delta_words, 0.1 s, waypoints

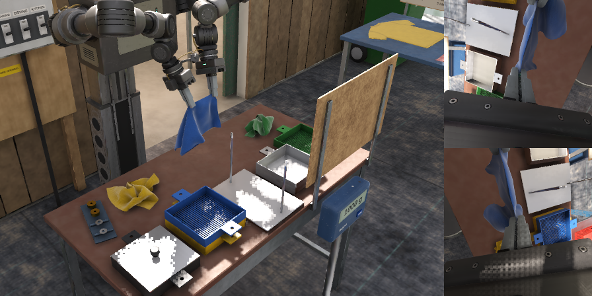R -102 764 1431, 40 91 -12, 67 -38 -64, 2. L -24 763 1512, 14 91 -39, -67 38 64, 2. Base. Camera 1049, 0 55 83, 100 -1 0

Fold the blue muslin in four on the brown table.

R left 24 down 23 away 35 tipaway 0 close 2 L left 23 down 23 away 34 tipaway 0 close 2 B500500500
